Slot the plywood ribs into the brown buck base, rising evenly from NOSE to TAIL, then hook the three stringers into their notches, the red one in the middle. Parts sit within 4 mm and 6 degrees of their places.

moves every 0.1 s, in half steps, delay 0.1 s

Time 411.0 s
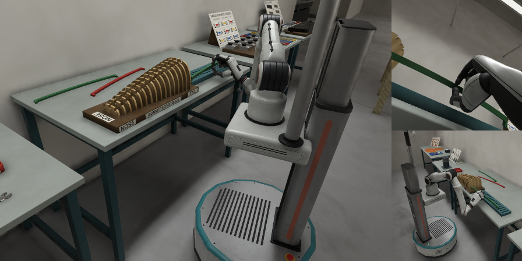C530 R531624653411514543490401511002t525549656i526581657m509564589r485561580l468560573e590553587

hold
hold
hold
R500502498500498496500
R502504500500498494500
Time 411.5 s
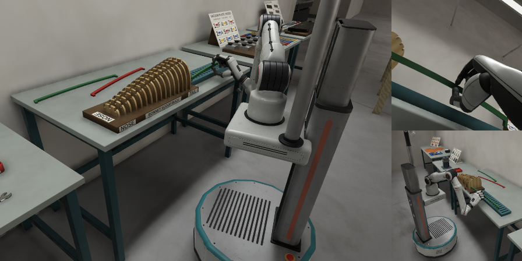C530 R531624653411515543488401511002t525549656i526581657m509564589r485561580l468560573e590552587

R502504502500496494500
R502504502500496492500
R502504502500496492500
R502504500500496492500
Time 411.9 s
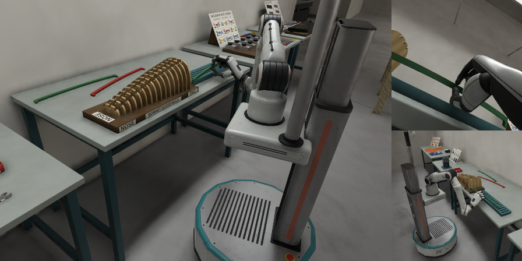C530 R532626654410520540483402511002t525549656i526581657m509564589r485561580l468560573e592552586

R502504500500496492500
R502504500
R502506500
R500506498
